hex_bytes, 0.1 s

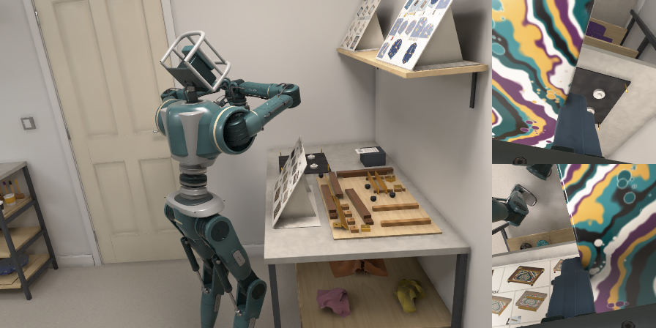R -65 454 1800, 0 100 0, 1 0 100, 0. L -65 455 2057, 35 94 0, 1 -1 100, 0. Base. Camera 770, -3 33 94, 99 11 0

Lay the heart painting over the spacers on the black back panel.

800800800800800800FD4800800800800800800FFF83581B804
